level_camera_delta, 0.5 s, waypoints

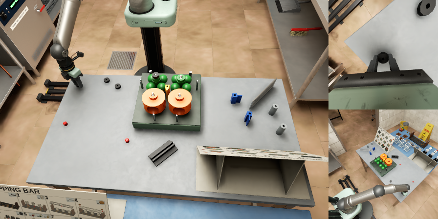R -529 883 804, 0 100 0, 83 0 -55, 30. Base. Camera 912, -6 82 57, 100 7 0

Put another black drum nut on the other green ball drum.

R646436475501430500490 B500500500
